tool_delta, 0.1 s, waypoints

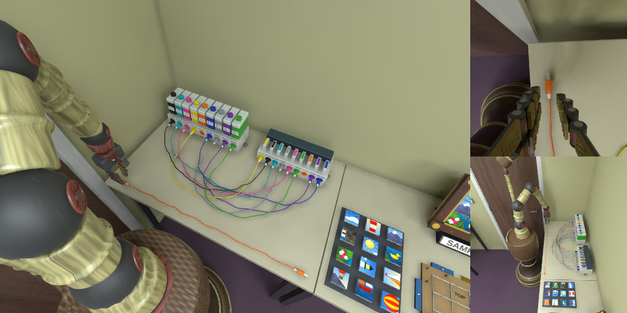R -450 818 500, -8 100 4, 44 0 90, 24. Base. Camera 1708, 2 80 60, 100 -2 0

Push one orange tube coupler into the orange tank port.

R496501541500500502500 B501500500
